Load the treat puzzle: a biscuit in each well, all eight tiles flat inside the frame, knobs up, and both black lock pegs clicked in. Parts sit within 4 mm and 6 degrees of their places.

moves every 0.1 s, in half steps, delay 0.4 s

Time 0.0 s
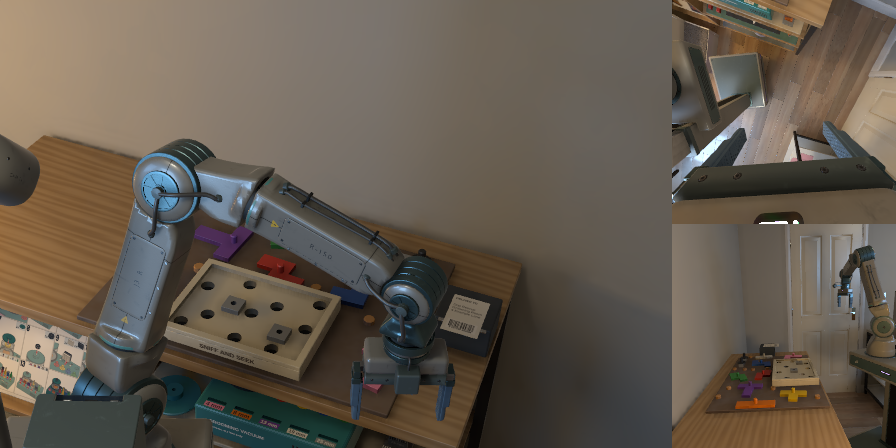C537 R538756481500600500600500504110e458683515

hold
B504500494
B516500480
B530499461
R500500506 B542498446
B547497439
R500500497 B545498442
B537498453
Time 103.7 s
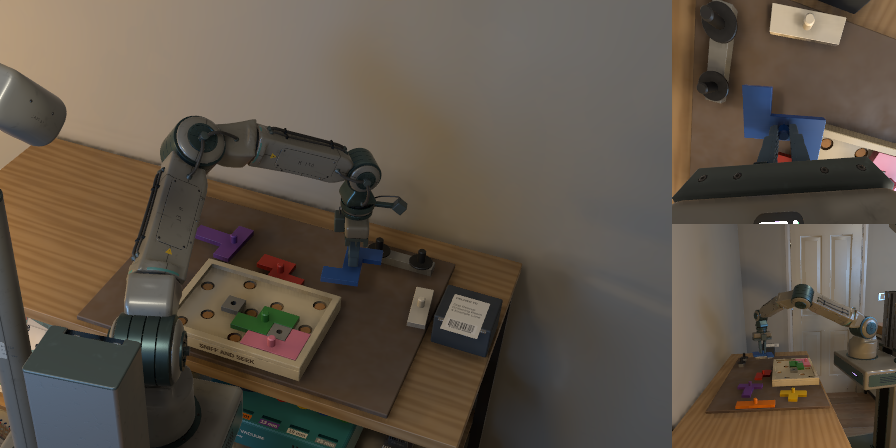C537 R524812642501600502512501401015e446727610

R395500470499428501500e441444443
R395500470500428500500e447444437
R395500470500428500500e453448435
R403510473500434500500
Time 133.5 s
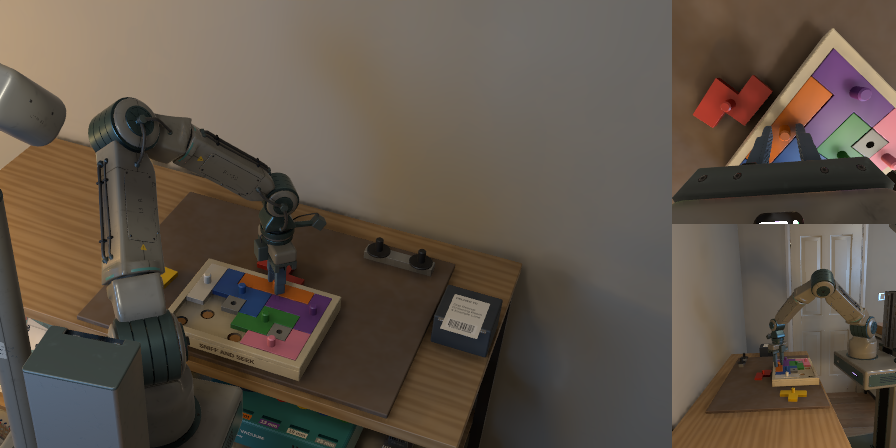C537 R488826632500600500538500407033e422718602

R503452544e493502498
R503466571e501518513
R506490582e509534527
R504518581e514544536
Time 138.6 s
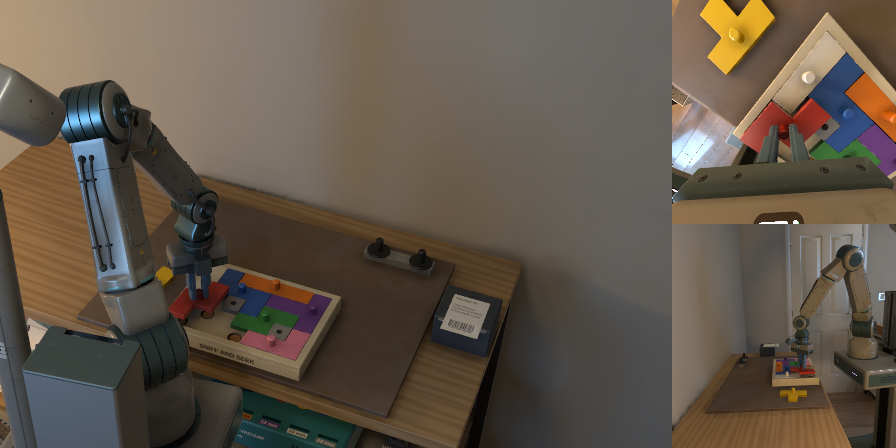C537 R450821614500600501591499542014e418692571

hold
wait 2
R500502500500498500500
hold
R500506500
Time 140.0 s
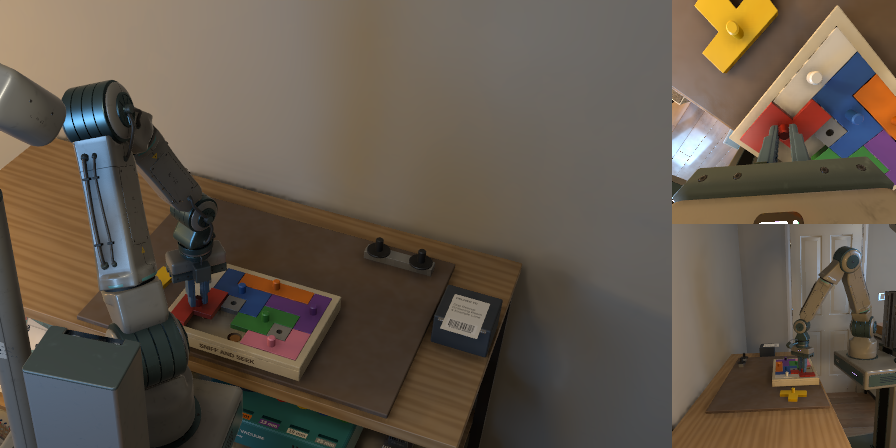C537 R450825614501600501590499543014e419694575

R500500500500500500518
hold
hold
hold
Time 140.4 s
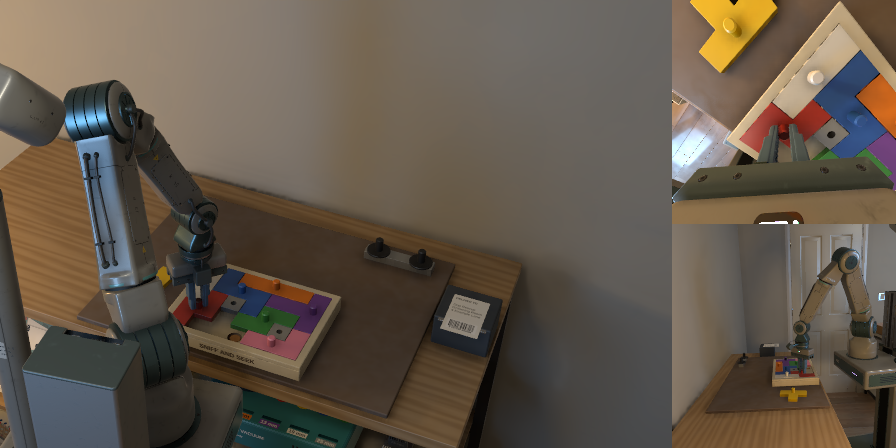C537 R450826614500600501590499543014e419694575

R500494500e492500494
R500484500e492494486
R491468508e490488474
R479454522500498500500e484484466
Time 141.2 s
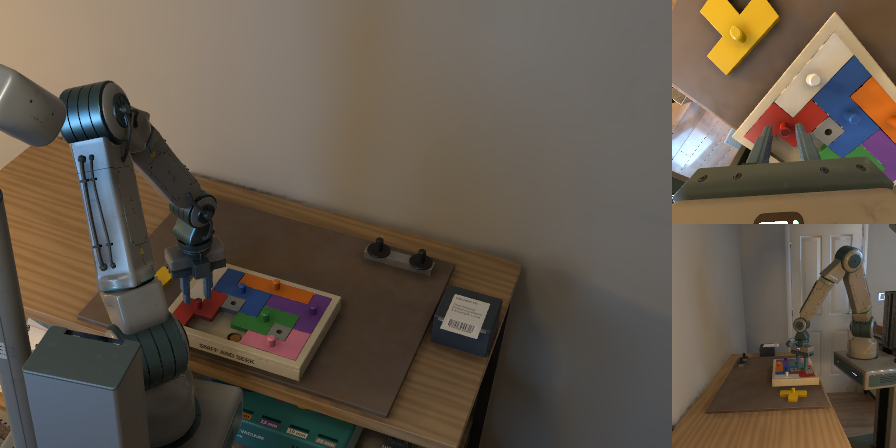C537 R448820616500600501590499544032e417692570

R430512563500492500500e459532530
R436526557500492500500e463538537
R450536546501494501500e472538537
R469542532501496501500e480534535
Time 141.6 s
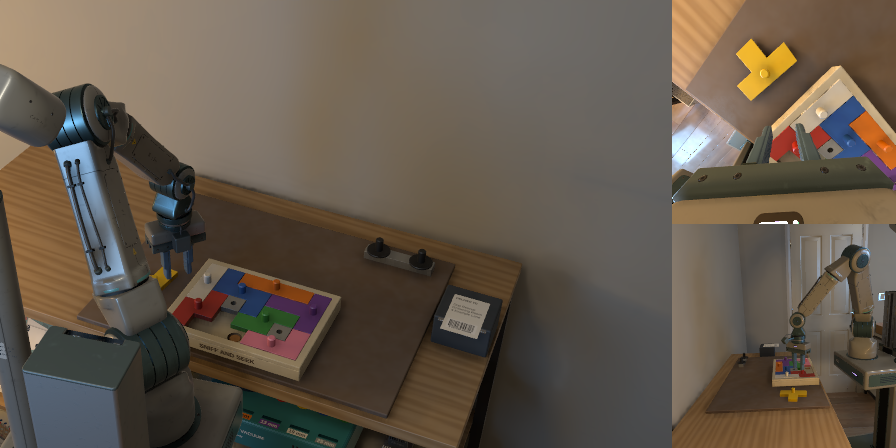C537 R434815629500600501587499549032e409695570

R484538518e489526527
R493526507e495516518
R499514501e500508508
Re501502504
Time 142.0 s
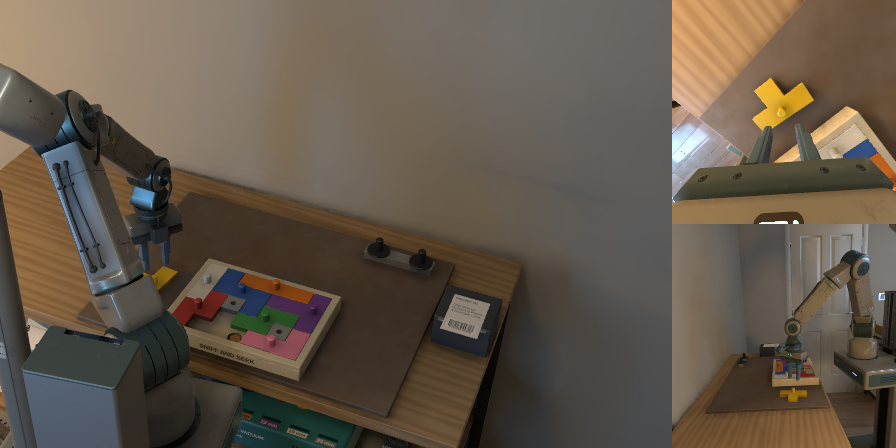C537 R424822639501600500585499553032e402703578

R501502499
hold
hold
hold
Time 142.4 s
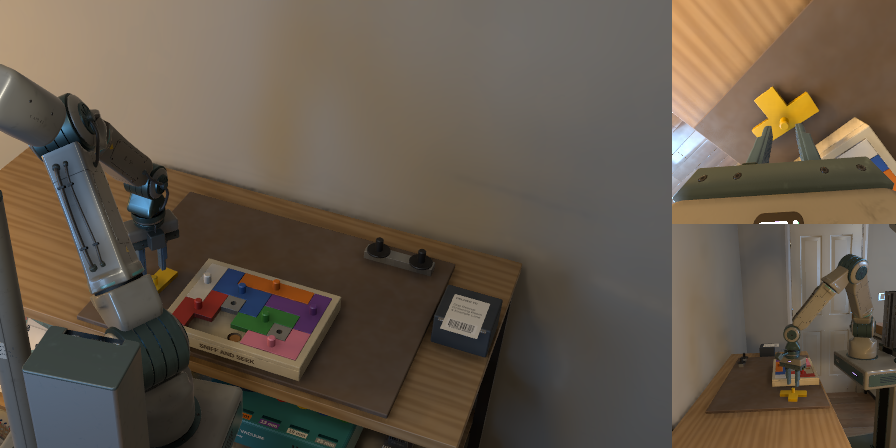C537 R423826640500600501585499553032e401705581

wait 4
R500510500
R500522500
R500528500
R500528500
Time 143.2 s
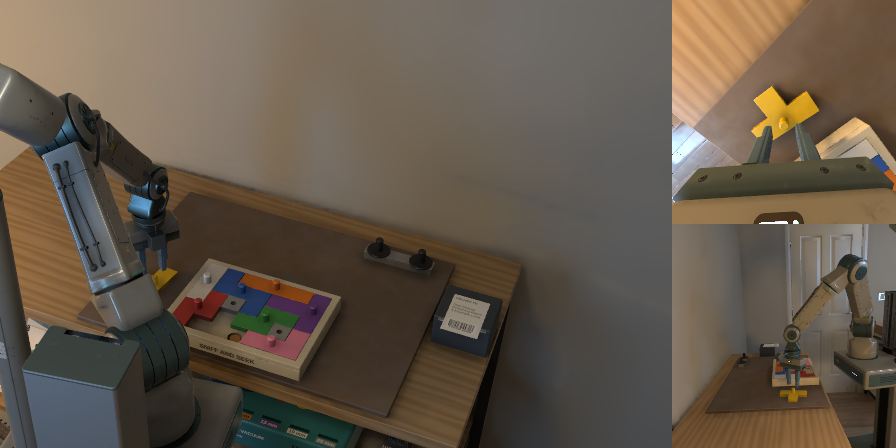C537 R423826640500600501585499553032e401705581

R500522500
R501514499
R501508499
hold
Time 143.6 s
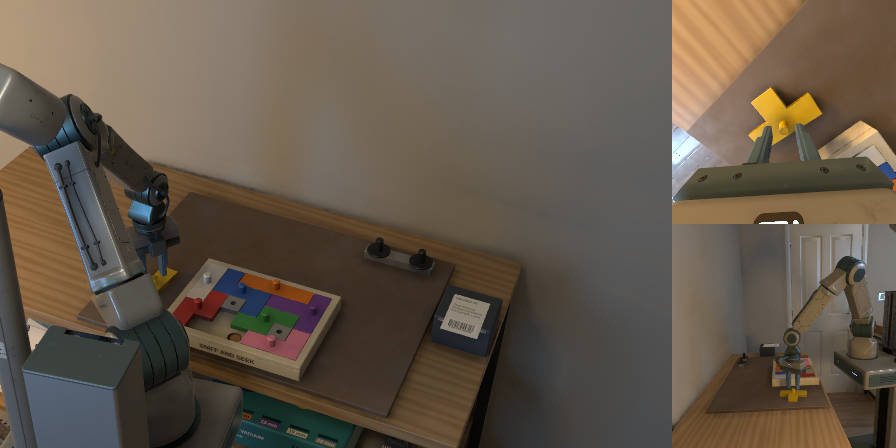C537 R423831640500600501585499553032e401708584

hold
hold
R500498500500500500475
hold
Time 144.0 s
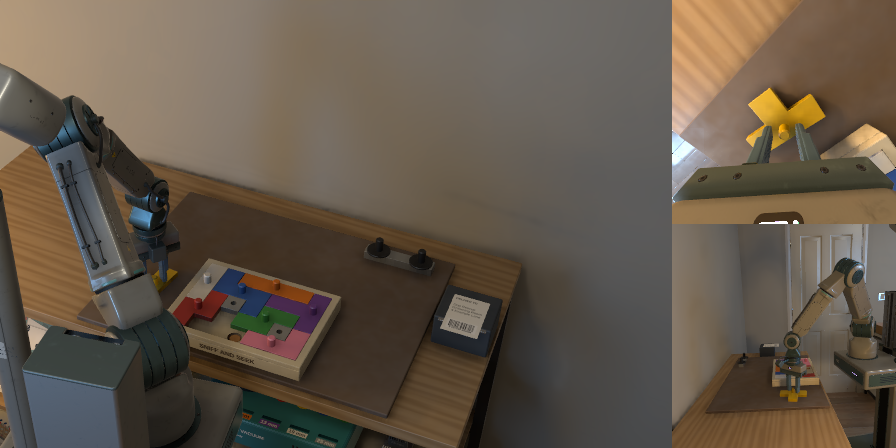C537 R423833640500600501585499553032e401709585

hold
hold
R500494500
R501480499
R507458493500506500500
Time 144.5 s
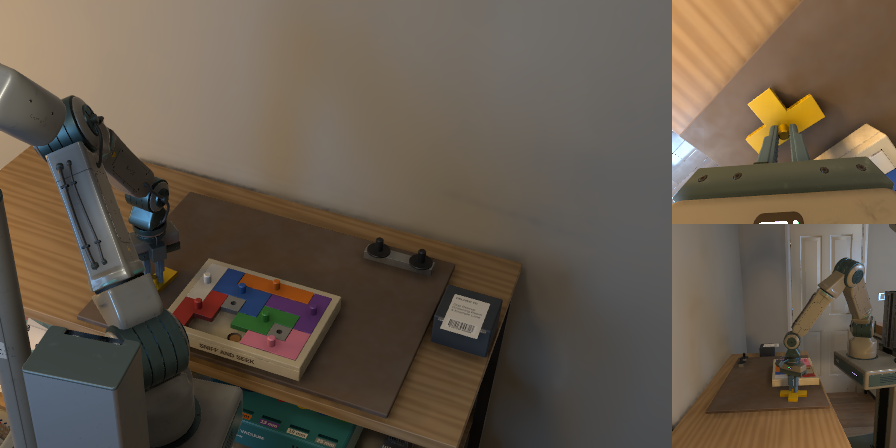C537 R423833640500600501585499553014e401709585

R518436484500518500500e504466458
R534424466500536500500e506458445
R551428447500556500500e512454440
R565442431500570500500e518456443
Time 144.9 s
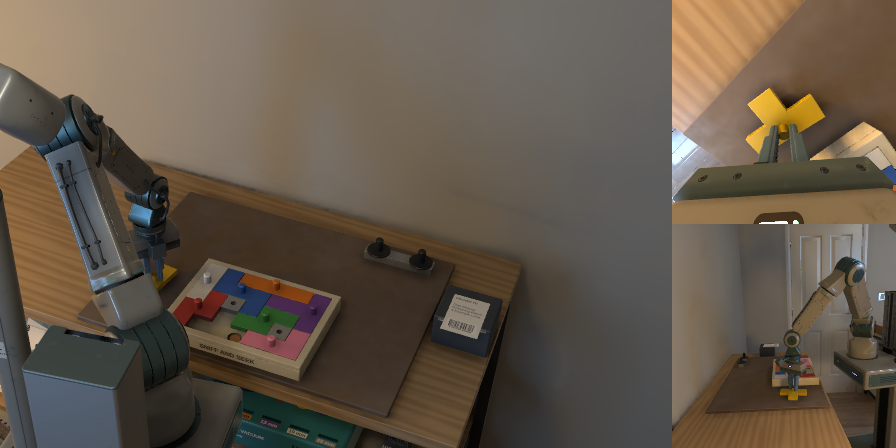C537 R423829639500600501585499552014e402706582

R573462423499580501500e517466451
R576480421497586500500
R579496418499588499500
R578508419499584499500
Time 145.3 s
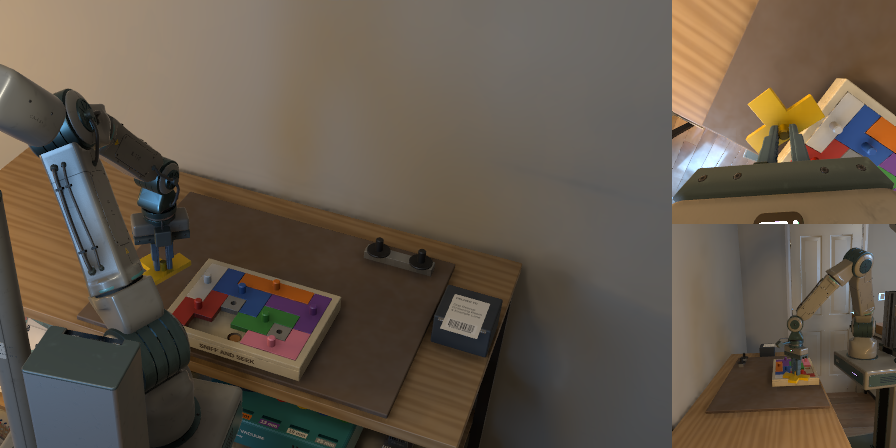C537 R433814628500600501599500516014e405696569

R572518422500580500500e508500506
R560528436499568499500e505508523
R545534452499550499500e510512534
R529534470499532499500
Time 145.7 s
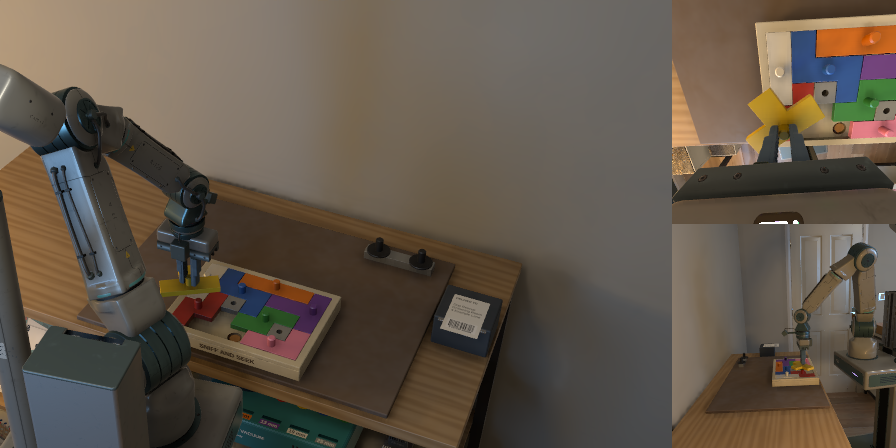C537 R450812611500600501589501455014e409692564

R515528486500514500500
R503518494500504500500
hold
hold
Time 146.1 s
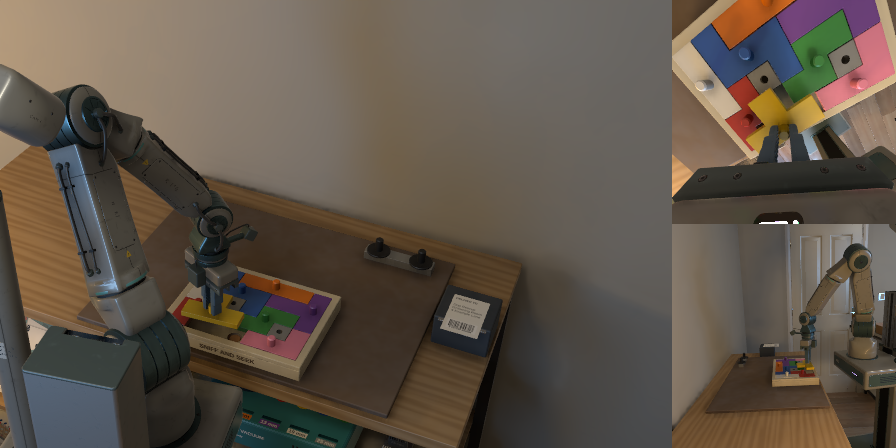C537 R460819600500600500564500423014e411694570

hold
R501500501
hold
hold
hold
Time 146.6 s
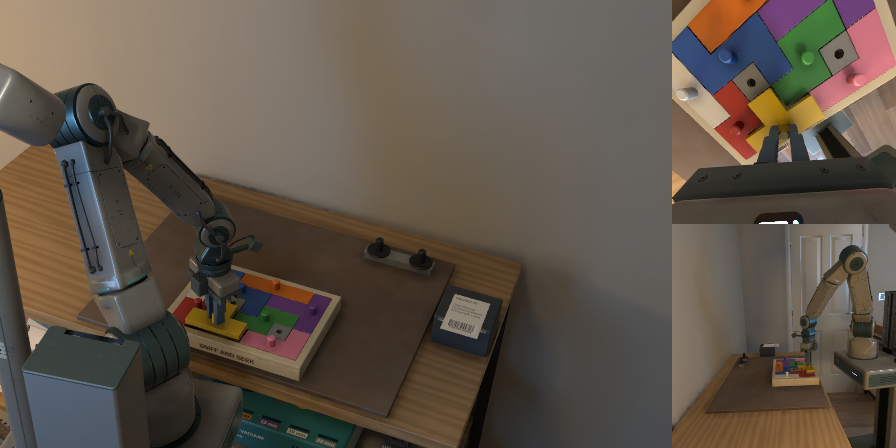C537 R460822599500600500563500422014e412695572

hold
R501502501
R501506501
R501508501
R500512500
R500516500
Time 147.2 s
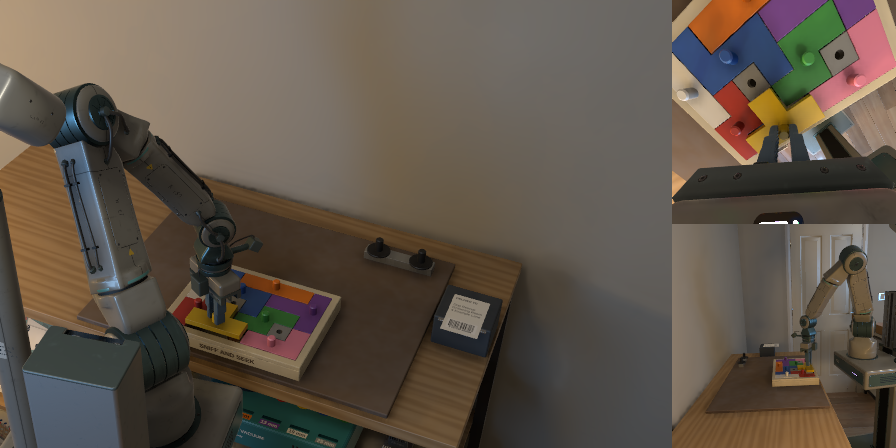C537 R460822600500600500563500422014e412695572

R500516500
R501516501
hold
hold
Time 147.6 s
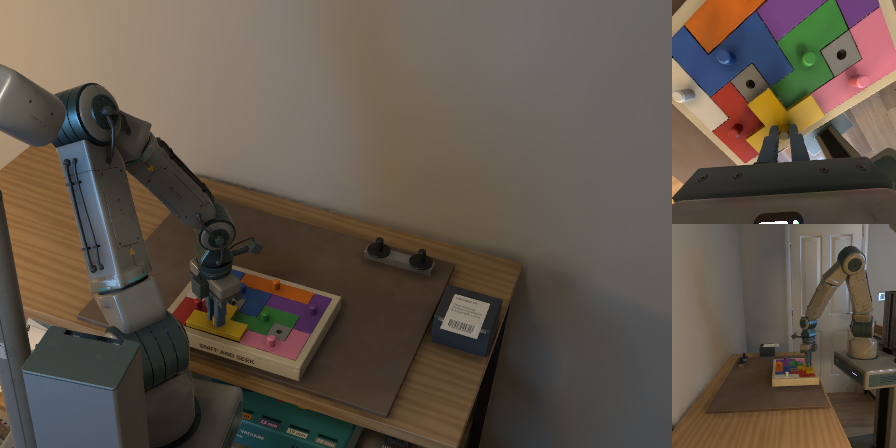C537 R460824599500600501563500422015e413696574

R500502503
hold
R500502503501500499518
hold
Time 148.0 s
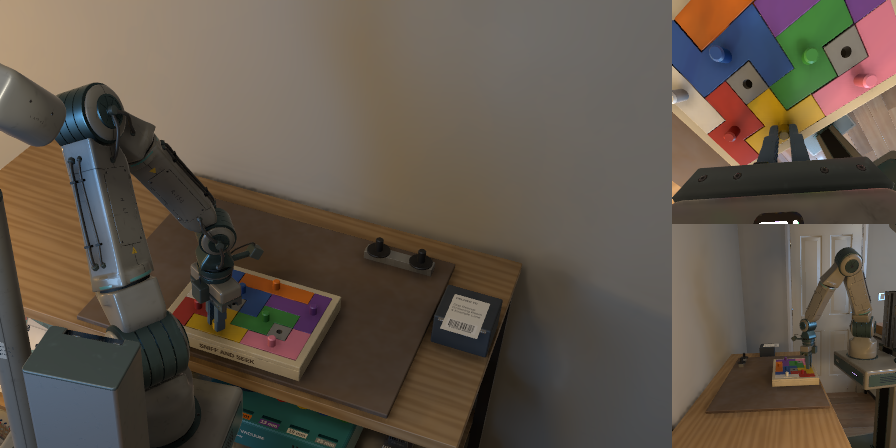C537 R460826600500600500563500422015e413697576

hold
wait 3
R500498500
R501486499
R504474502
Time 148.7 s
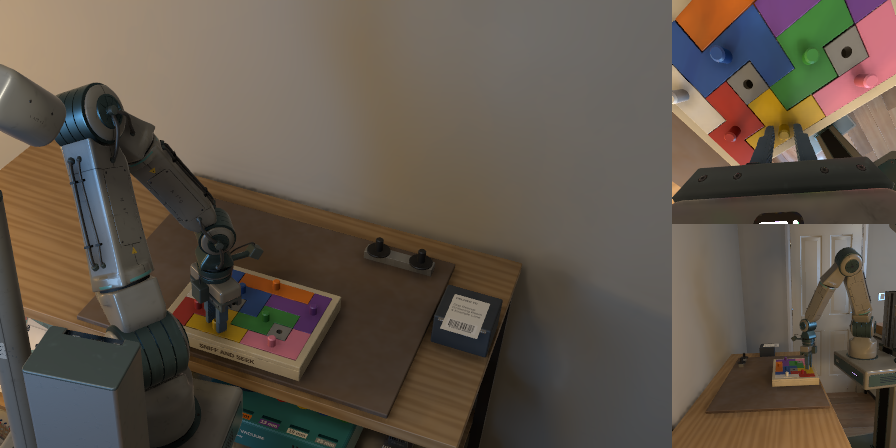C537 R460826600500600500563500422033e413697576

R516458515
R534450531e492496488
R555460550501500499500
R569476562
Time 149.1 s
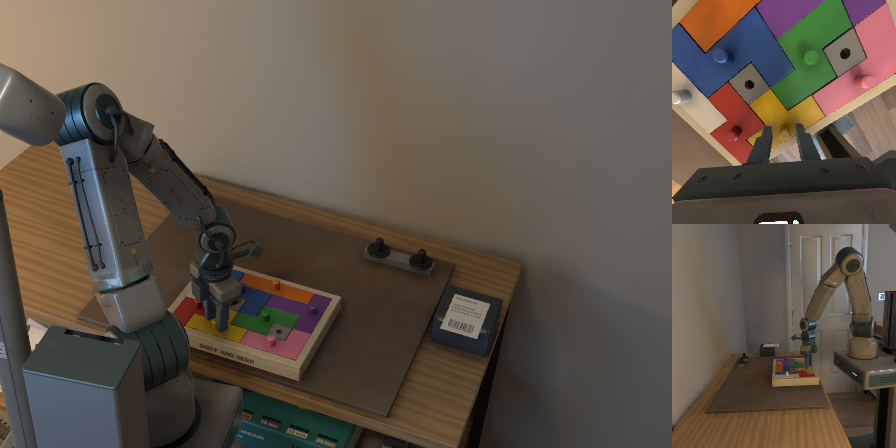C537 R461823600500600501563500422033e413695574

R578490569500500497500
R578498569
R577500571503500497500e537540566
R577500571e539542562
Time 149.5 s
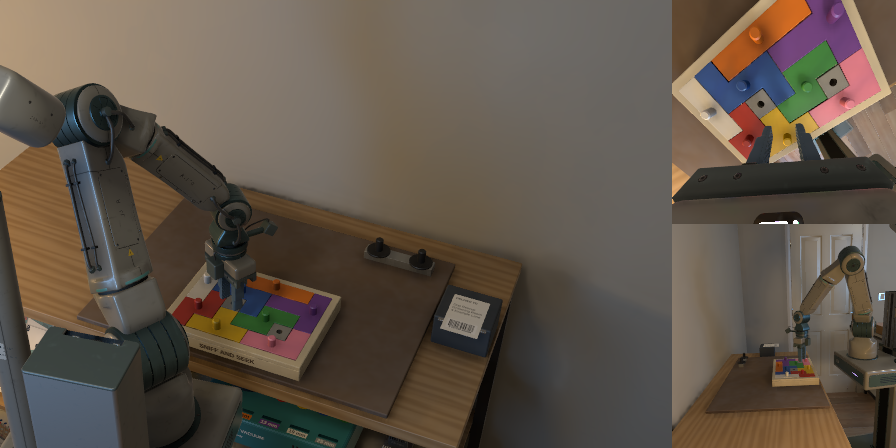C537 R471815609501600501563501422033e415697577

R578500569e545542557
R577500568503498497500e549542553
R578500569e551542548
R577500571e554546546
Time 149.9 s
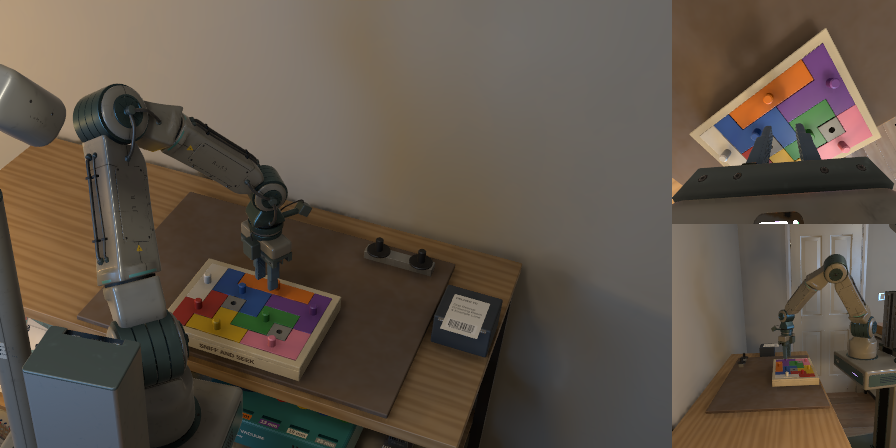C537 R488814625502600502563500422033e422705591

R577500571503500497500e557548543
R577500571e560548537
R577500568504500499500e564552533
R578502569504500499500
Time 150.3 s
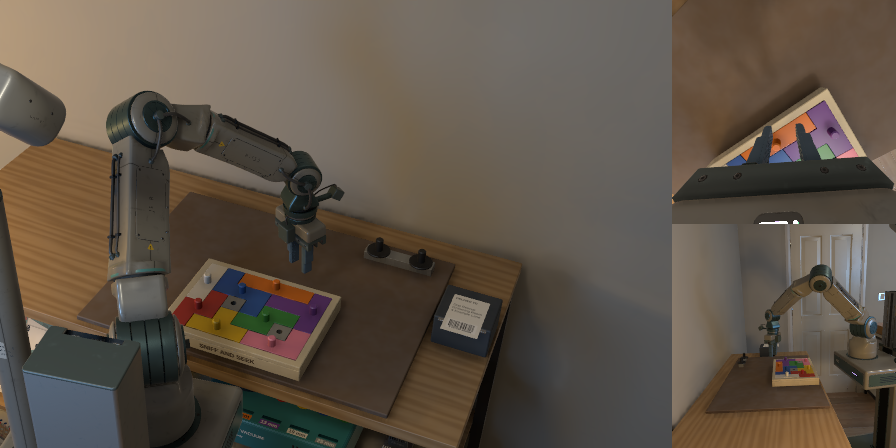C537 R505814639504600503564500423033e433715602

R577504571
R577504571503500497500
R577508568
R571512565503500497500
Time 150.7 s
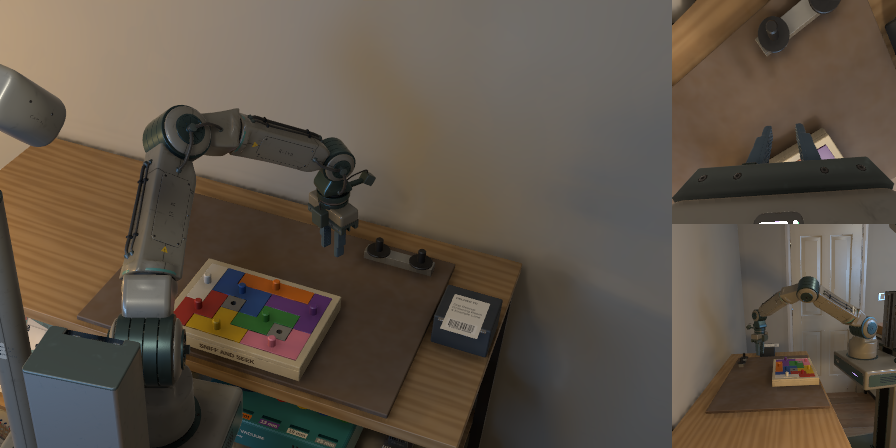C537 R522814654505600504564500423033e447727610

R560518553
R544520541504500499500
R526520525
R511516515
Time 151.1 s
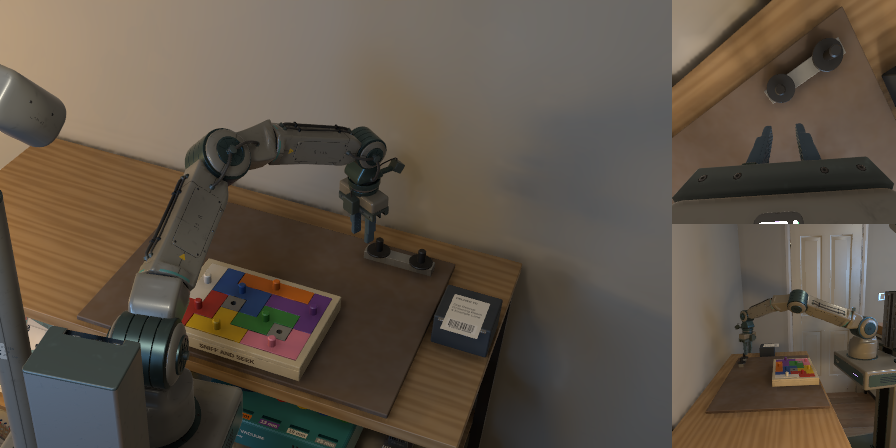C537 R538816669506600504564499423033e465741613

R503510506
hold
hold
hold
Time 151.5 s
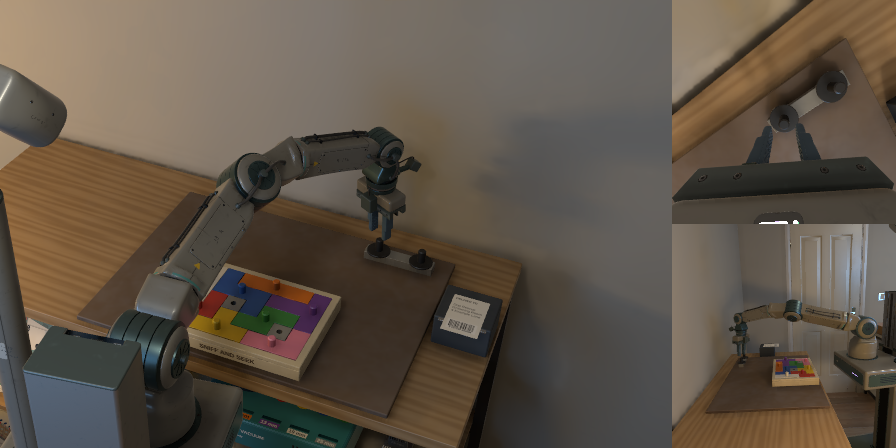C537 R544820674507600506564500423033e475751613

hold
R501514499
R503528497
R503536497
R500532497
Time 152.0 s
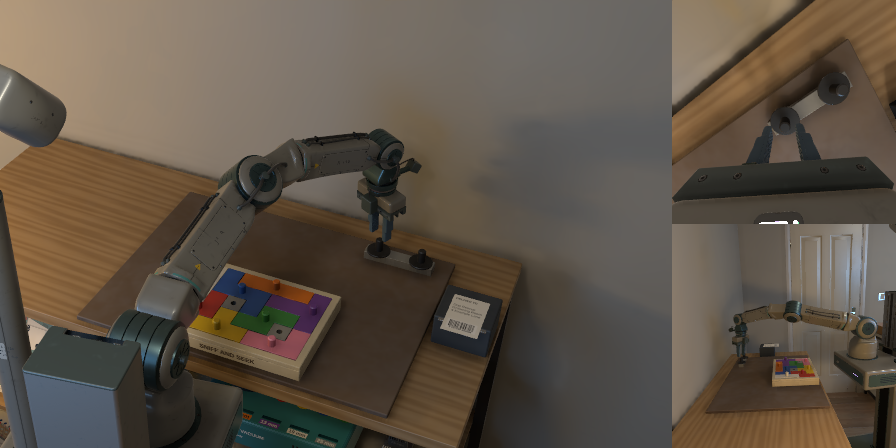C537 R544821675507600506564500423033e475751613

R499524499
R500516500
R500510500
hold
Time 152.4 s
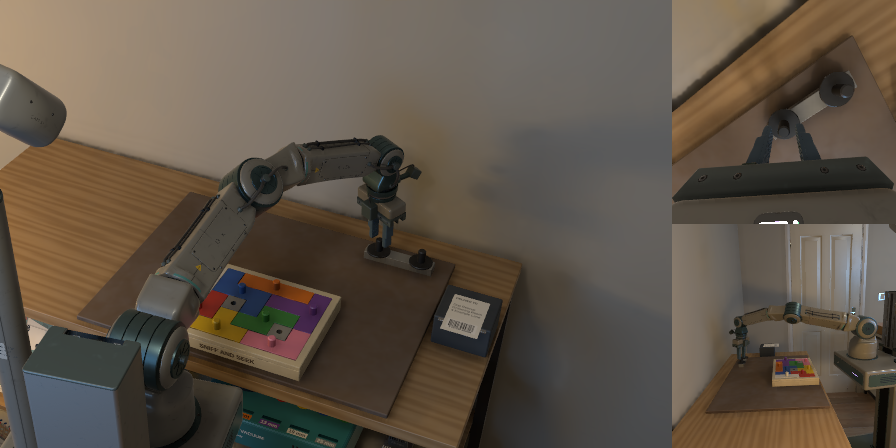C537 R545827674507600506564500423033e476754613

hold
hold
R500500500500500500476
hold
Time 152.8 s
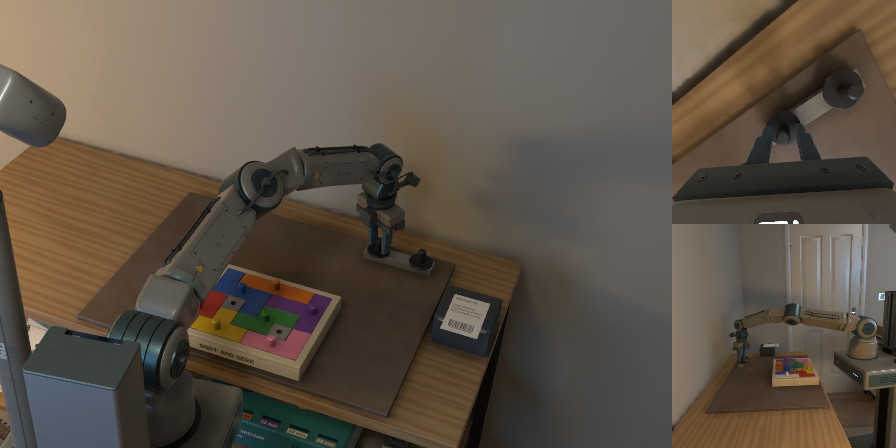C537 R545830674507600506564500423033e476755614

hold
hold
R500492500e494502503
R500478500
R495460491
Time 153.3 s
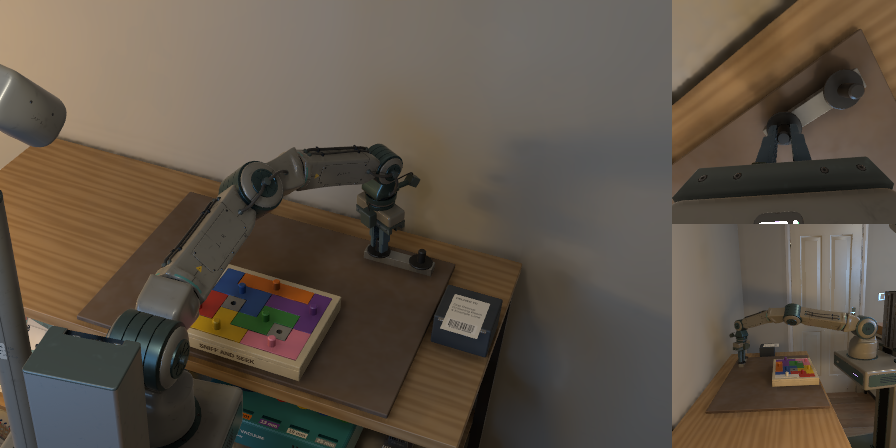C537 R545830674507600506564500423016e476755614

R485442475
R469436455
R453446435
R442462420e416412486
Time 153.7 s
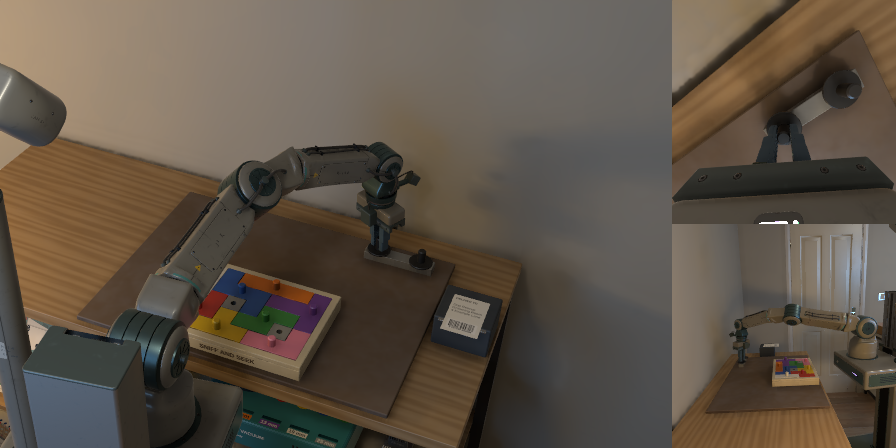C537 R545827674507600506564500423016e474752614

R439476412e417420479
R438484410e427426472
R438492410e436432467
R439496409e442438464
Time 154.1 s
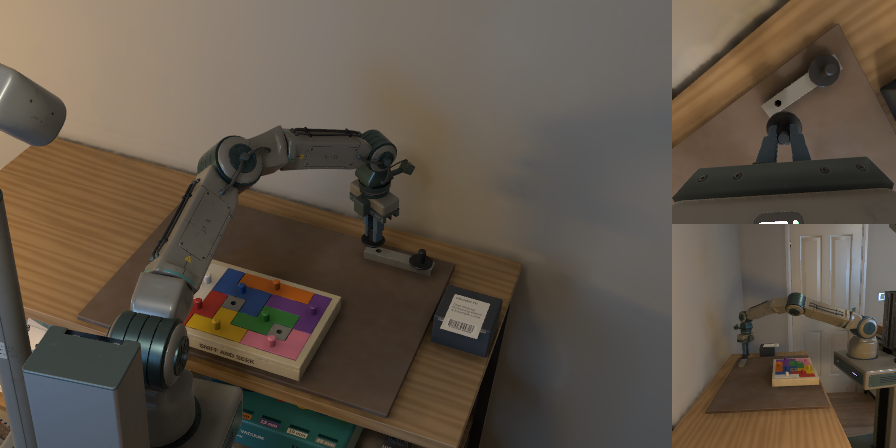C537 R537815663507599507564501423016e459734612

R438500407
R437500409
R438500410
R438502410e459450451
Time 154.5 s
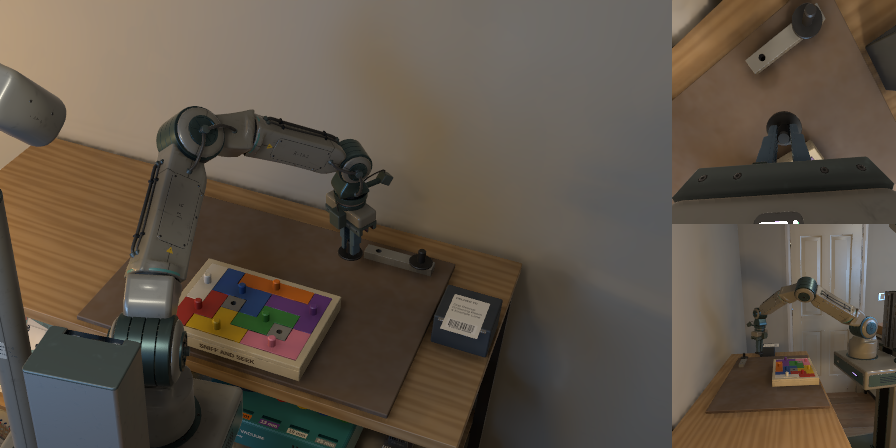C537 R524812644507600507564501423016e445718605

R439504409e462454451
R441508410
R444512413
R447518423
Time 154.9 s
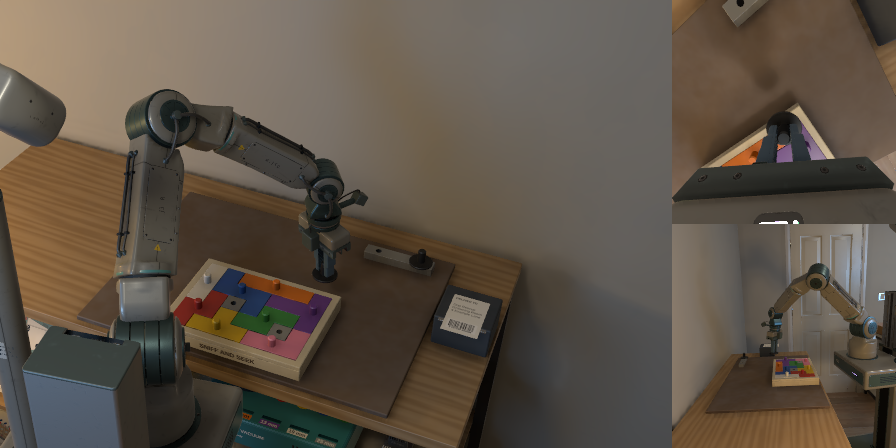C537 R510813625507600507564501423016e436706594

R457522436
R470524457
R485522478e501502504
R496516493e500508511
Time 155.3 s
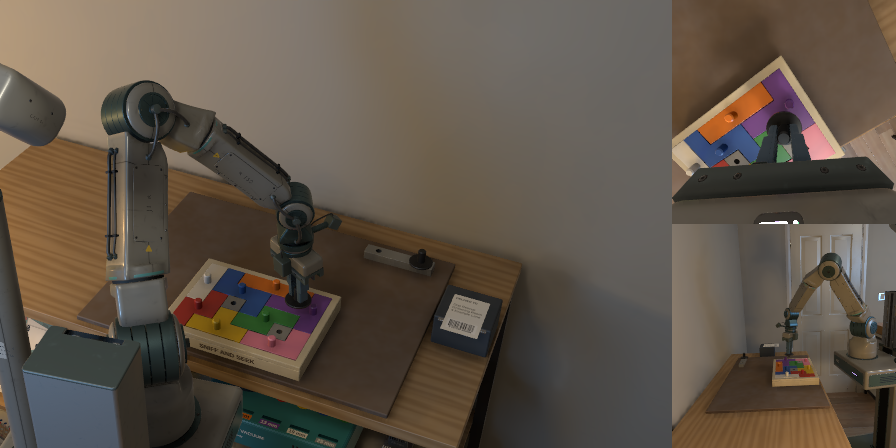C537 R498815606507600507564501423016e431696582

R499508499e500506506
hold
hold
R501500501
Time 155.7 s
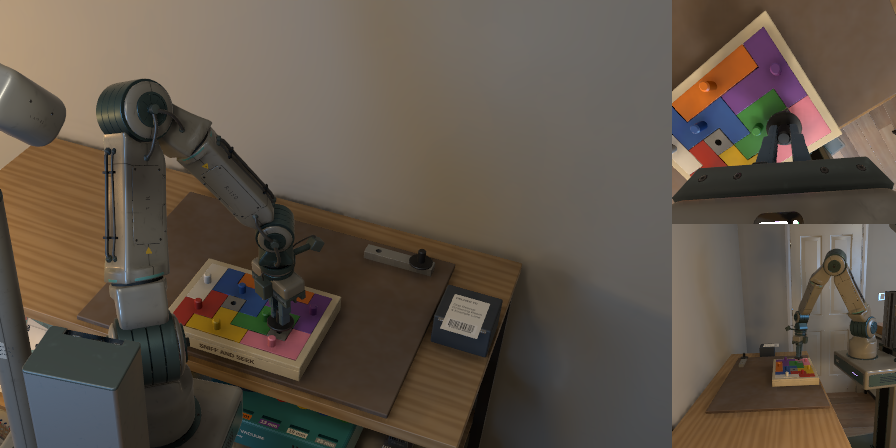C537 R492820598506600507564501423016e432696581

hold
hold
hold
R500500500
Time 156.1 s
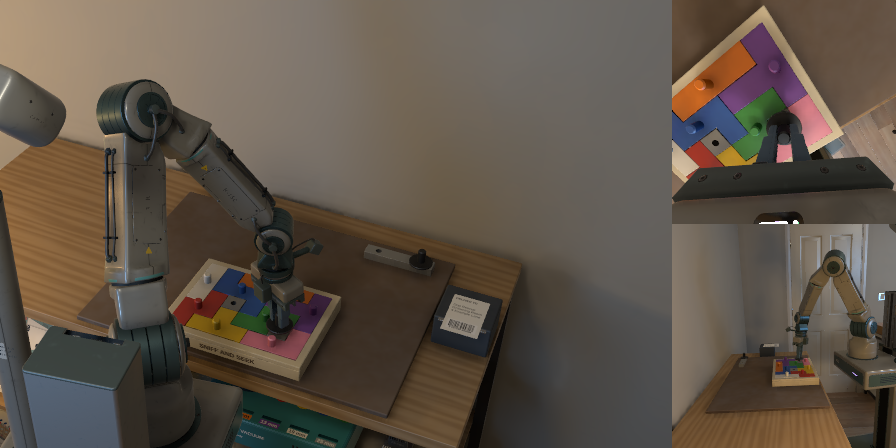C537 R492820598506600507564501423016e432696581

R500502500
R500504500
R500504500
R500506500
R500510500
R500514500
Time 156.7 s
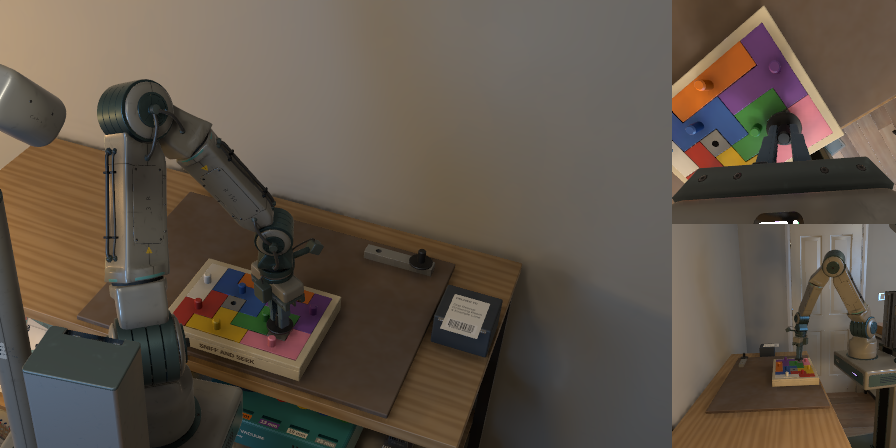C537 R492821598506600507564501423016e432696582

R500518500
R500524500
R500520500
R500520500
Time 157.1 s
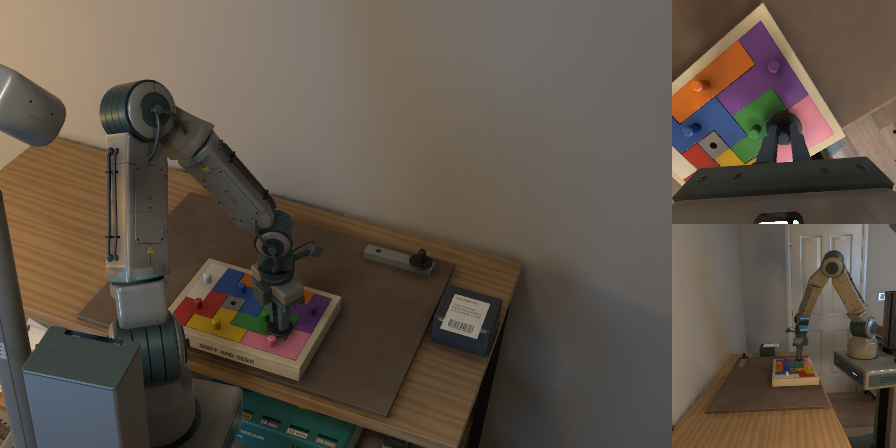C537 R492822598506600507564501423016e433696582

R500518500
hold
hold
hold
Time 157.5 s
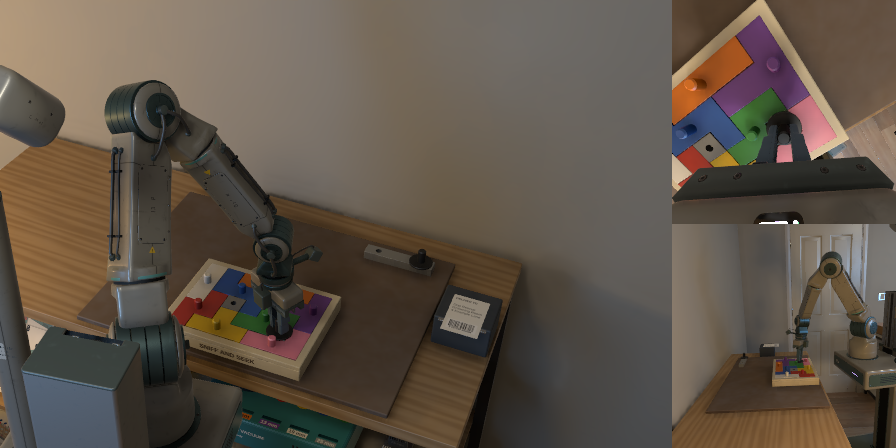C537 R492825598507600507564501423016e435697584

R500506500
R500498500
R500496500
hold
hold
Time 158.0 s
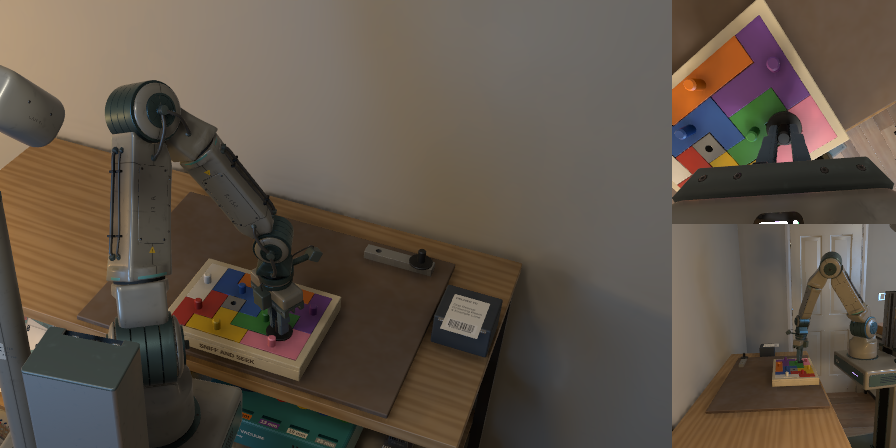C537 R492825598507600507564501423016e434697584

R500496500500500500519
hold
hold
hold
R500494500
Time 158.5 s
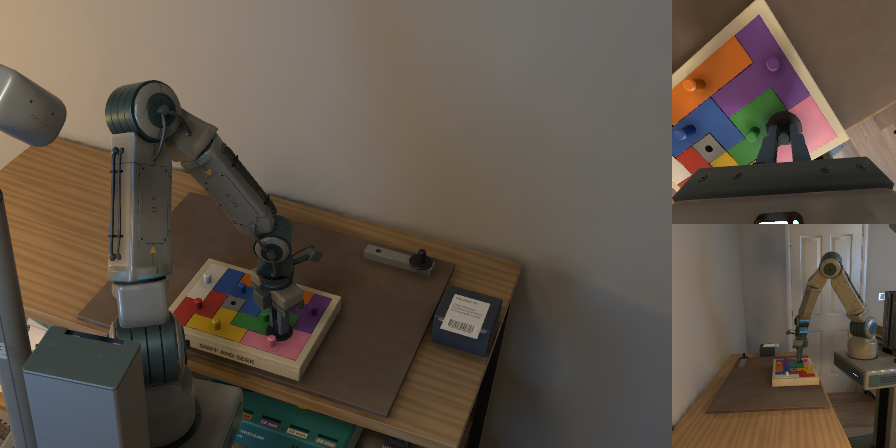C537 R492825598506600507564501423019e434697584

R500480500
R505460506
R515442516
R536440532
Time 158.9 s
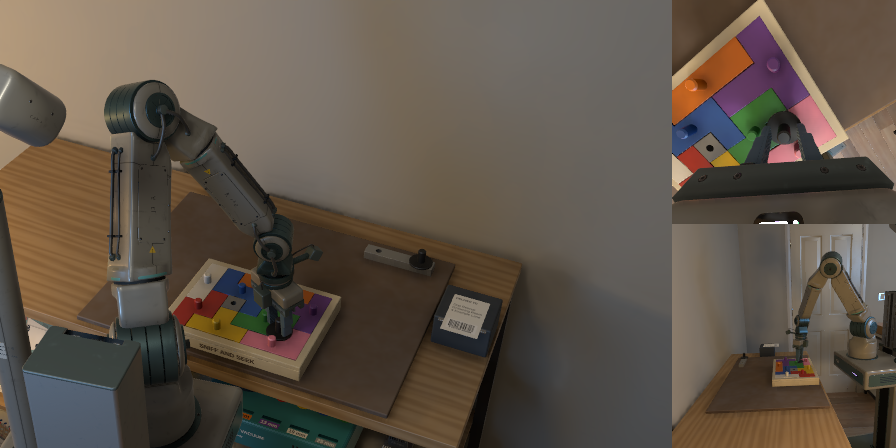C537 R492824598506600507564501423035e434697583

R559452552501500499500e502514523
R576470566
R581486572500500497500
R581494572502500496500
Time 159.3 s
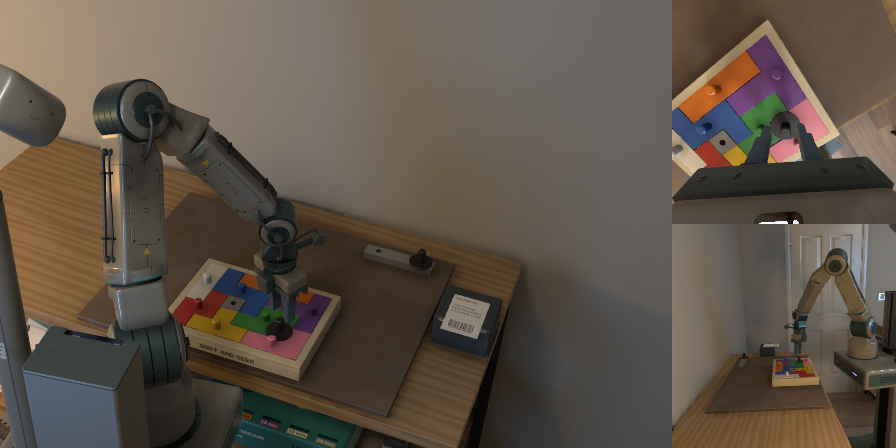C537 R496813602507600507564501423035e430694579

R581498572
R581500572504500499500e552550553
R582502574
R581502575503500497500
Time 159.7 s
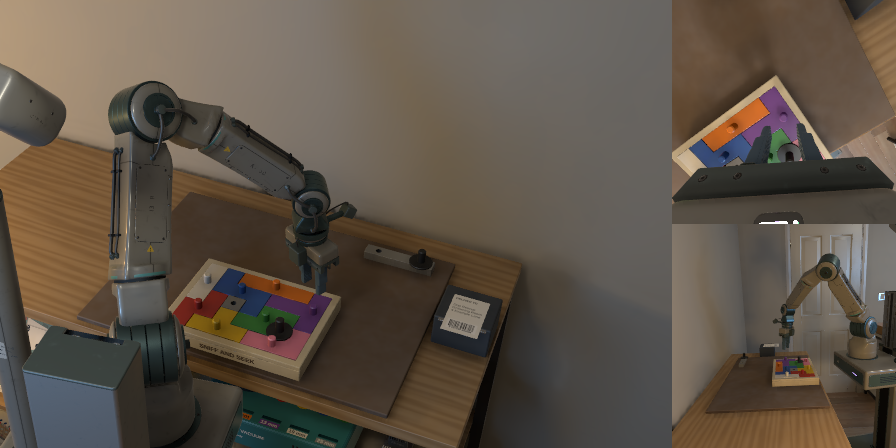C537 R512808616509599507564500423035e437702590

R582502574
R581502572504500496500
R581502572e566562529
R580504573503500497500e568570526
